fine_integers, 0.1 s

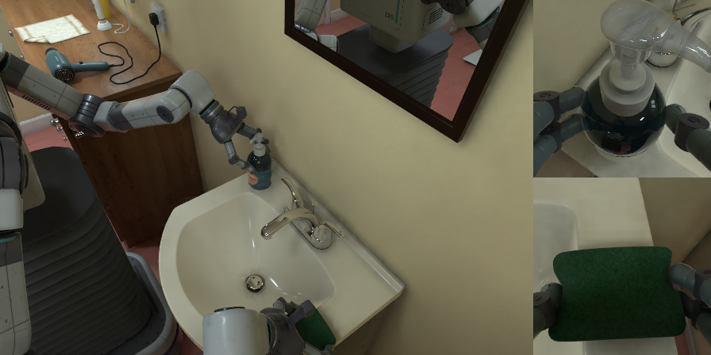R 412 -657 27, 64 -6 -77, -10 -100 0, 79, tips 0 -53 145, 12 43 147, -12 44 147. L 564 -251 87, 38 -64 -67, -86 -50 0, 58, tips 0 39 145, 12 -35 147, -12 -36 146. Camera 192 -834 735, 39 57 -72, 82 -57 0
41196,-65746,2714,29189,-1428,10639,7941,0,-5274,14519,1151,4309,14687,-1152,4446,14706,56367,-25078,8693,22095,-12723,9879,5789,0,3950,14548,1151,-3505,14653,-1152,-3594,14645

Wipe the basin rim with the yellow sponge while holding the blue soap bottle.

41148,-65747,2723,29191,-1420,10633,10391,0,-6174,14619,1152,6309,14687,-1151,6346,14706,56392,-25066,8645,22099,-12720,9878,6007,0,3990,14549,1151,-3705,14653,-1151,-3794,14645
